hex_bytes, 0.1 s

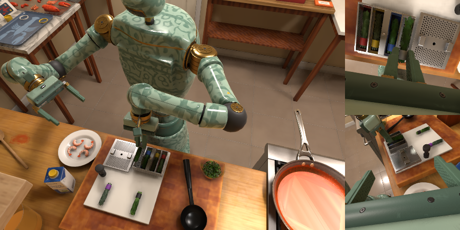R -356 580 465, 77 46 -44, -49 1 -87, 110. L -110 689 393, -8 96 -27, -97 -1 26, 15. Base. Camera 1740, 1 79 61, 100 -1 0

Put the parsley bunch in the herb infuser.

8008008008008008000007F780182F80177B80CE41800800800
